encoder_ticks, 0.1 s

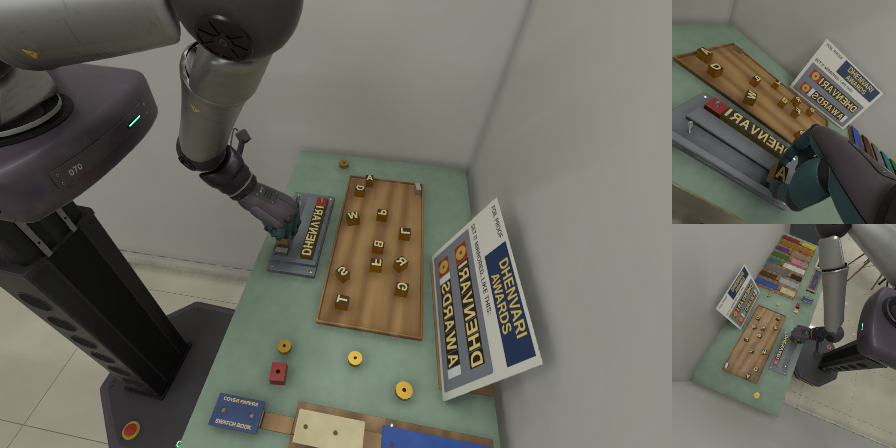R joints 2 81 30 130 24 -72 -26, 339 148 67, 0 1 -100, 100 4 0, 12, tips 15 27 124, 15 62 126, 7 45 64, -10 42 58, -22 41 52. Torso joints 867. Base. Camera 546 -294 610, -14 67 -73, 98 22 1
2072,2965,2386,3531,2324,1225,1755,12,15,27,124,15,62,126,7,45,64,-10,42,58,-22,41,52,867,0,0,2048

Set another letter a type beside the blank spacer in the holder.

2067,2971,2381,3527,2318,1221,1754,0,16,36,122,16,54,124,7,45,64,-10,42,58,-21,41,53,867,0,0,2048
